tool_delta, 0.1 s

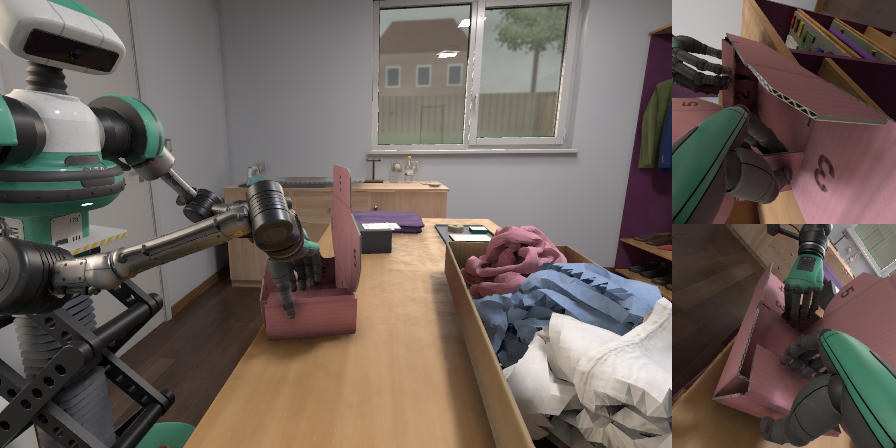R -76 257 590, 12 98 16, 1 -16 99, 64, tips 15 9 124, 21 87 125, 4 88 125, -13 85 122, -27 85 110. L -57 308 823, 63 77 -7, 11 0 99, 0, tips 10 -40 122, 16 -53 125, 4 -52 124, -13 -50 121, -27 -50 109. Base. Camera 1131, 0 21 98, 100 1 0

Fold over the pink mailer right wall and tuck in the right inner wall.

R498503505499500500492t500503501i500495500m500495500r500497500l500499500 L510501513499503501500t510474488i503516493m501507497r501503499l501500500
